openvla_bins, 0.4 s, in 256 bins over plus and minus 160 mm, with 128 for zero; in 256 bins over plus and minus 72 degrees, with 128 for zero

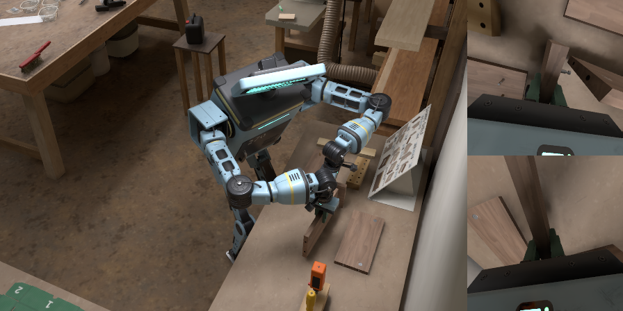R 341 245 1799, 5 74 68, -84 -33 42, 18. L 405 139 1947, 5 74 68, -42 63 -66, 18. Base. Camera 2312, -5 -73 -68

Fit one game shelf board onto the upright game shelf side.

134 142 140 128 121 122 0 128 128 128 128 128 128 0 128 128 128
